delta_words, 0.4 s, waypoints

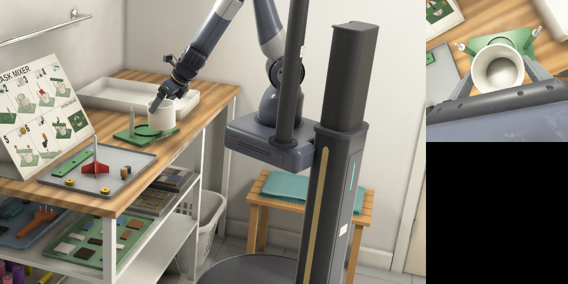R -132 639 1868, -46 84 29, 48 -4 88, 95. Base. Camera 769, 2 38 93, 100 -7 0

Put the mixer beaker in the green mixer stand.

R left 49 down 7 away 54 cw 5 tipleft 4 close 10 B500500500
